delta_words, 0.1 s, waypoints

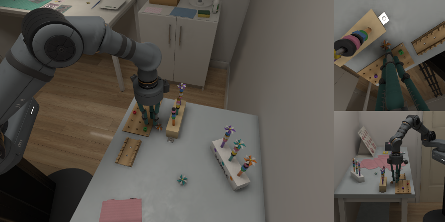R -57 610 466, -1 100 0, -12 0 -99, 26. Base. Camera 647, 1 77 64, 100 -1 0

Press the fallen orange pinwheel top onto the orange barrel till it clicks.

R left 5 down 5 tipaway 0 open 1 B500500500
